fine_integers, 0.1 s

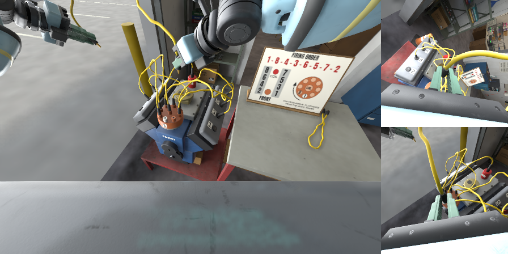R 502 33 1235, 54 54 -64, 71 -71 0, 14. L 681 385 1243, 63 -53 -57, -2 -75 67, 15. Base. Head 0 52. Camera 111 1 1418, 62 0 -79, 0 -100 0
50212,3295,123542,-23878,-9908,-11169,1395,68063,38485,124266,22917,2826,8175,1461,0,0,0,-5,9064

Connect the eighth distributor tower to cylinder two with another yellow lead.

50211,3219,123571,-23868,-9903,-11176,0,68089,38437,124273,22910,2839,8173,48,740,2475,-165,-3,9067
